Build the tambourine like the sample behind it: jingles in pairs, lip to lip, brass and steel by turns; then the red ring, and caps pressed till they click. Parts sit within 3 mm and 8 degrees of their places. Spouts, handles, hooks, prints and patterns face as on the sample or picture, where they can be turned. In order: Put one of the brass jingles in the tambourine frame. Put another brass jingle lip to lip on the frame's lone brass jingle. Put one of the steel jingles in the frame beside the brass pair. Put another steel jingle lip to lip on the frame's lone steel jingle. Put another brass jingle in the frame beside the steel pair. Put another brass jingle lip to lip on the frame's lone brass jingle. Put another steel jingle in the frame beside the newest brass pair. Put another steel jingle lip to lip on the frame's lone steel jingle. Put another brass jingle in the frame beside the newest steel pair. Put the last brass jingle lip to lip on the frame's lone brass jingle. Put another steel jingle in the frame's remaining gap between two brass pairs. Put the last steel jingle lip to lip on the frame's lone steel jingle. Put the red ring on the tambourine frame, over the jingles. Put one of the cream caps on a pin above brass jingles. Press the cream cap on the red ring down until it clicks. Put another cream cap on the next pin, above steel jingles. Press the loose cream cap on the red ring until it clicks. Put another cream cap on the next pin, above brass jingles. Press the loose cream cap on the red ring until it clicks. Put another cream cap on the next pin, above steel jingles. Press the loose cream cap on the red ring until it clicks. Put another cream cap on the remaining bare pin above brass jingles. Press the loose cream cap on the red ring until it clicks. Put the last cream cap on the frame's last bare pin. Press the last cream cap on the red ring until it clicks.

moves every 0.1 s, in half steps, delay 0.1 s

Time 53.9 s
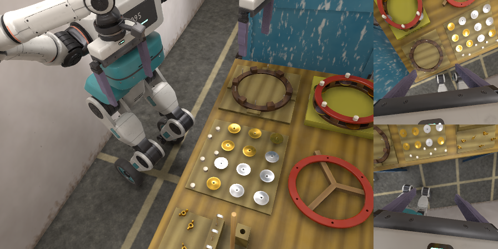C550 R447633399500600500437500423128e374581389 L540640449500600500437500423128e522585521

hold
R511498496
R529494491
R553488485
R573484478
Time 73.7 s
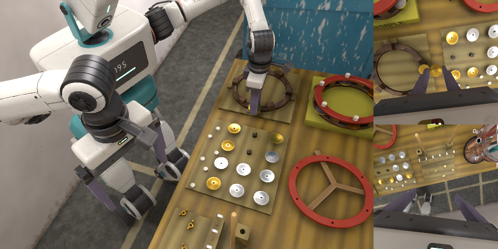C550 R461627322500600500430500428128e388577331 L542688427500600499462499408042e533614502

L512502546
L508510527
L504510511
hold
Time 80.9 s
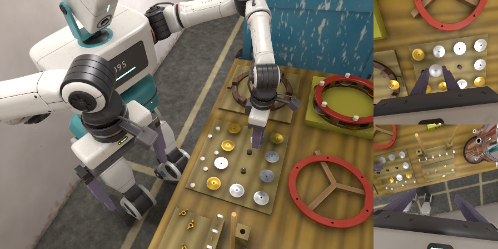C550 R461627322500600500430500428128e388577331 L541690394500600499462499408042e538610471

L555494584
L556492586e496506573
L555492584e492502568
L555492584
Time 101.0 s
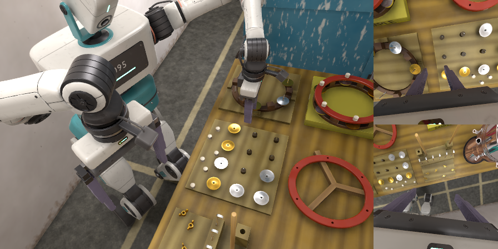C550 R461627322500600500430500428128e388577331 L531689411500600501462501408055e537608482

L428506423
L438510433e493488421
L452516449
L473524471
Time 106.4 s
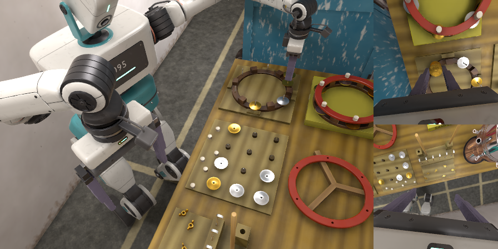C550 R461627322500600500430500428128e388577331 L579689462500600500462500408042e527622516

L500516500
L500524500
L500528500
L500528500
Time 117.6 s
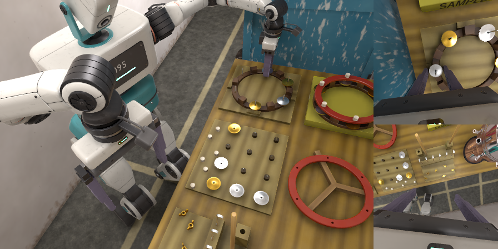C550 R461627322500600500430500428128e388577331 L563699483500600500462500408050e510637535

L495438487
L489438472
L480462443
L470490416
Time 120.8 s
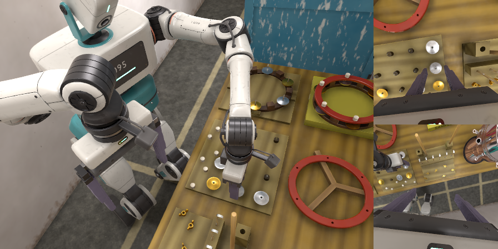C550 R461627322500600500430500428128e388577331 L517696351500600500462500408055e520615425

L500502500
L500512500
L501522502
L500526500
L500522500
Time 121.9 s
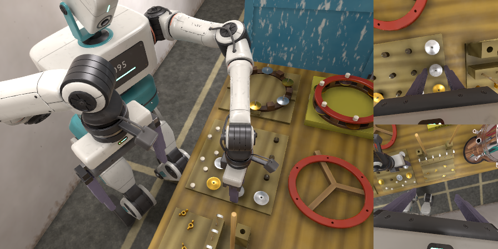C550 R461627322500600500430500428128e388577331 L517701351501600500462500408055e520618424

hold
hold
hold
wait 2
L500480500e498482505
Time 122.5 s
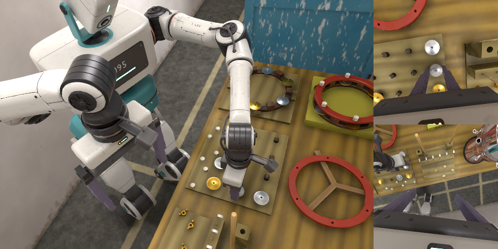C550 R461627322500600500430500428128e388577331 L517701351501600500462500408042e520618424

L501458502
L506446515
L512450534
L521466559
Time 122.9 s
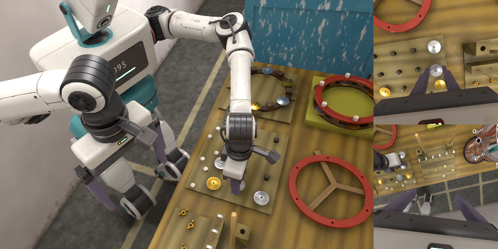C550 R461627322500600500430500428128e388577331 L518691354501600500462500408042e522611428

L527486583
L532498596
L536498599e538482595
L536498599
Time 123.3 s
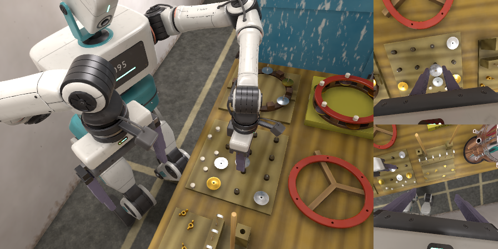C550 R461627322500600500430500428128e388577331 L525689374501600499462500408042e532607448

L534498600
L534498600
L536498599
L536498599
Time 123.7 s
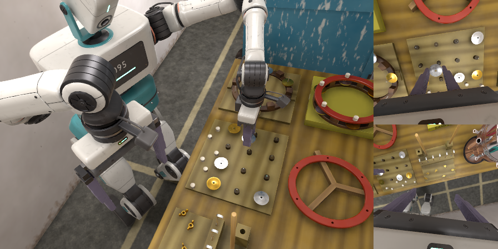C550 R461627322500600500430500428128e388577331 L533689396501600499462500408042e537607470

L536498599e500508600
L534498600e493508600
L534498600
L536496599
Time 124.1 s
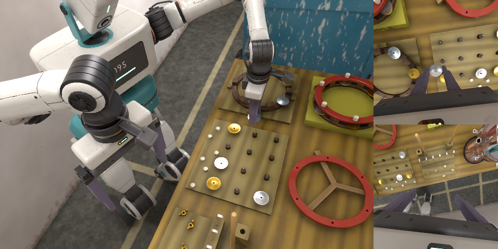C550 R461627322500600500430500428128e388577331 L540688417501600499462499408042e536610492

L536498599
L533498598
L536498599
L536498599
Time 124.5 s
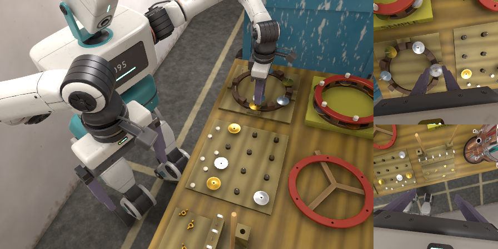C550 R461627322500600500430500428128e388577331 L548688439500600499462500408042e529618512

L536498599
L536496599
L536496599
L535498597
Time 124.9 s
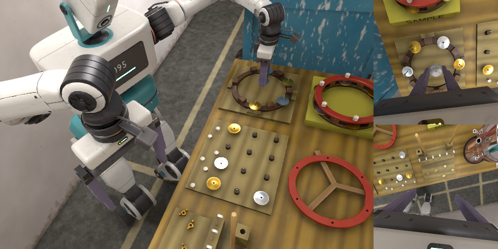C550 R461627322500600500430500428128e388577331 L555687461500600499462499408042e520628527

L534498595
L531498586e467536527
L525500571
L519506547
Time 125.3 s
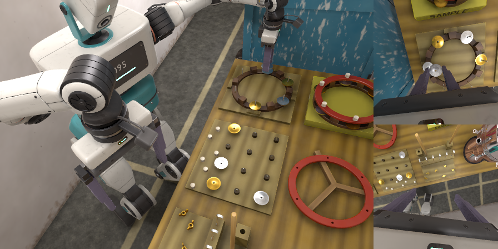C550 R461627322500600500430500428128e388577331 L562687479500600499462499408042e512636534

L511512528
L505510513
hold
hold
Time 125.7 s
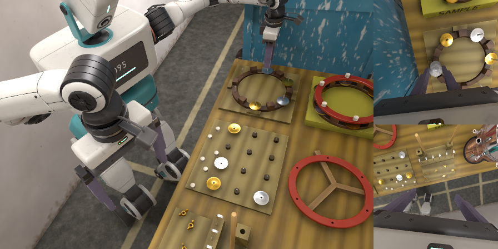C550 R461627322500600500430500428128e388577331 L563689483500600500462500408042e511637535

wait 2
L500502500
L502506499
L500512500
L500518500
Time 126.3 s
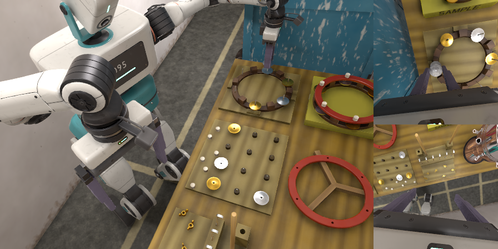C550 R461627322500600500430500428128e388577331 L564690483500600500462500408042e511637535

L500524500
L500528500
L500530500
L500526500
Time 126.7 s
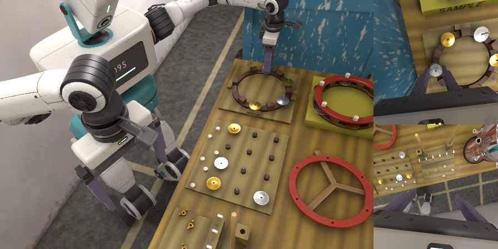C550 R461627322500600500430500428128e388577331 L564695483500600500462500408042e510637535

L498516501
hold
hold
hold
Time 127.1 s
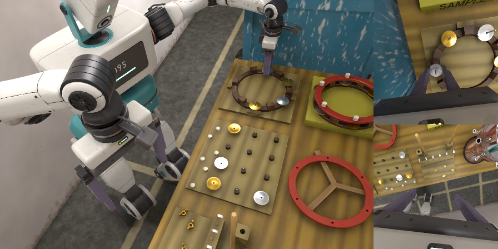C550 R461627322500600500430500428128e388577331 L563698483501600500462500408042e510637535

L502498499500500500508
hold
L500500500
hold
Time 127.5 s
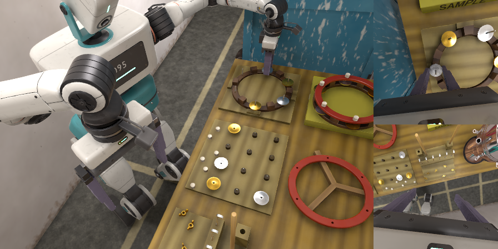C550 R461627322500600500430500428128e388577331 L564698483501600500462500408050e510637535

hold
hold
L500478500
L498454496
L490444482
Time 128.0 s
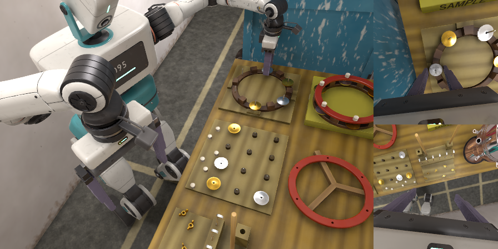C550 R461627322500600500430500428128e388577331 L564695483501600500462500408050e510637535

L480448463500500500505
L465468437
L451492415
L445504407
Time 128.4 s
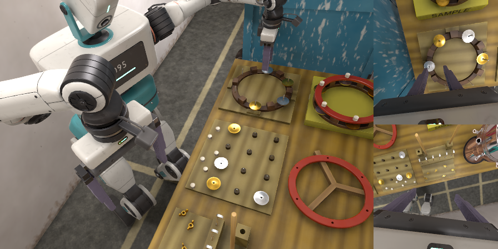C550 R461627322500600500430500428128e388577331 L558686473501600500462501408053e515632532

L444506405
L444506405
L445504404e541454446
L445504404e542444436
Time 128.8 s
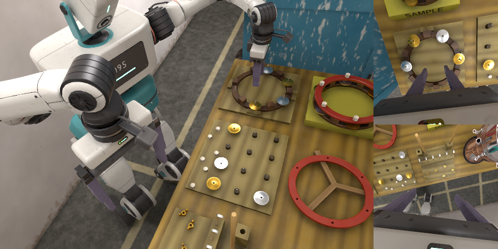C550 R461627322500600500430500428128e388577331 L545687452501600501462501408055e524624521

L445504404
L444504403
L444504403
L445504404
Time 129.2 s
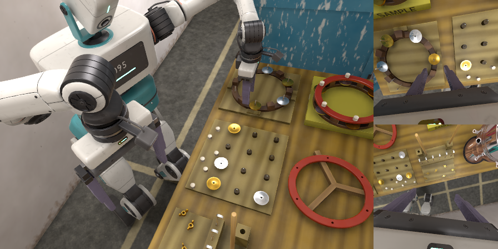C550 R461627322500600500430500428128e388577331 L533688431501600501462501408055e533612503

L447506408496500502500
L457510421e514474417
L467518440
L483528466
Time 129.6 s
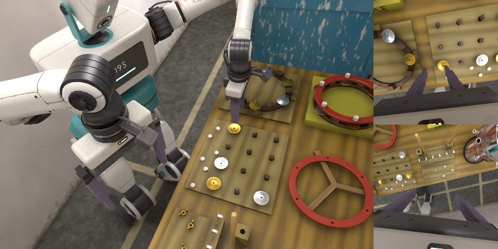C550 R461627322500600500430500428128e388577331 L523690414500600501462501408055e536607484

L495534487
L501522497
hold
hold
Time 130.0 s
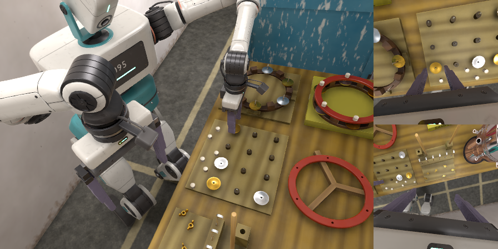C550 R461627322500600500430500428128e388577331 L521695411500600500462500408055e537609482

L500510500
L500522500
L500526500
L500522500
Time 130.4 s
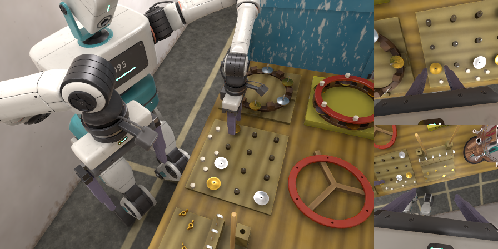C550 R461627322500600500430500428128e388577331 L521698411500600500462500408055e538610481

L500514500
hold
hold
L500500500500500500484
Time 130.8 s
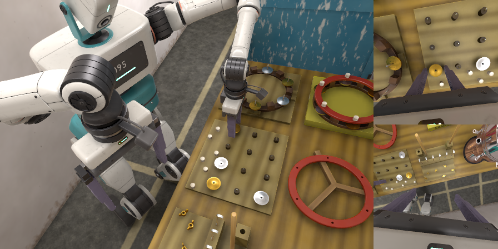C550 R461627322500600500430500428128e388577331 L521701411500600500462500408055e538611481

hold
hold
hold
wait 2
L500478500
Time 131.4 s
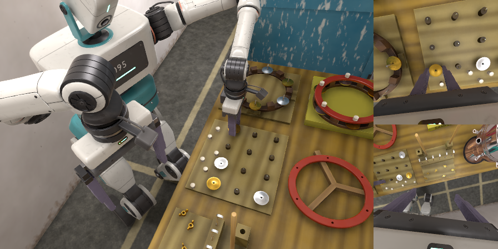C550 R461627322500600500430500428128e388577331 L521701411500600500462500408042e538611481

L501458502
L503446514
L508450535e489484547
L514466563e485498572
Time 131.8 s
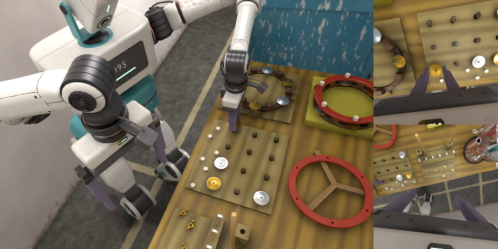C550 R461627322500600500430500428128e388577331 L522692413500600499462499408042e536608487

L520486587e480520597
L523496599
L523496601
L523496601
